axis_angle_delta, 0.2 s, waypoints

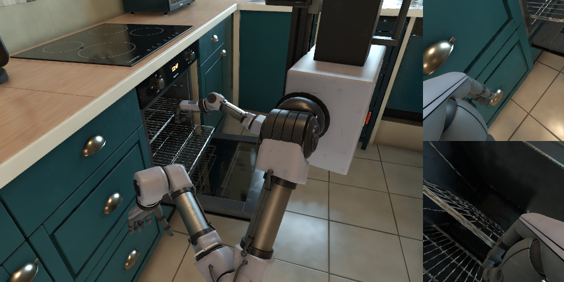R 706 -199 533, 52 25 -81, 74 34 58, 0, tips 15 41 124, 21 51 125, 5 49 125, -11 50 121, -29 52 109. L 365 354 529, -31 0 -95, -95 8 31, 96, tips 15 12 123, 26 -105 124, 5 -106 125, -16 -106 122, -40 -102 103. Base. Camera -92 728 1219, 45 -69 -56, -85 -52 -4

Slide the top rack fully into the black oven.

right position: 0.9 0.2 0.0; rotation: -0.65 -0.18 -0.74 0.1; gripper: 0.0; thumb: 0.1 0.4 -0.1; index: 0.0 -0.2 -0.1; middle: 0.0 0.0 0.0; ring: -0.1 0.1 0.0; little: 0.0 0.0 0.0
left position: 0.0 0.0 0.0; rotation: -0.98 0.08 0.18 0.1
base: 0.0 0.0 0.0
